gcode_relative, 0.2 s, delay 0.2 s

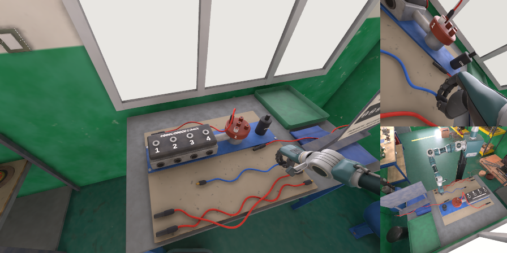R 472 -432 58, 7 -16 -99, 97 26 3, 12, tips 15 31 124, 25 58 126, 7 58 125, -10 43 56, -22 42 51. Base. Camera 131 -7 681, 67 0 -74, -1 -100 0

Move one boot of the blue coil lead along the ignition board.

G91 G1 X0.0 Y-0.5 Z-9.2 A0.0 B0.0 C0.0 S0.0
M100 (thumb) 0.0 -1.0 1.0
